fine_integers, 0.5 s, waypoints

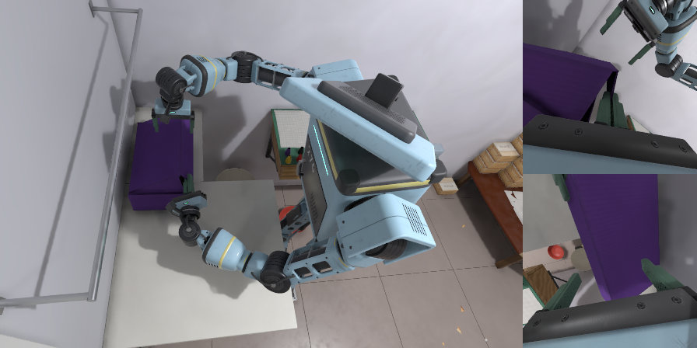R 523 -272 279, 5 0 -100, 100 -1 5, 108. L 479 -122 184, 4 -100 8, -88 0 48, 2. Base. Camera 419 498 1139, -18 -54 -82, -98 12 13
52346,-27226,27905,22057,21831,565,10836,47931,-12235,18414,13535,-7648,8897,201,0,0,0

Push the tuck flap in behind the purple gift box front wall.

52703,-26901,26515,22058,21821,590,10836,48241,-12250,18337,13608,-7803,8953,290,7,-6,1
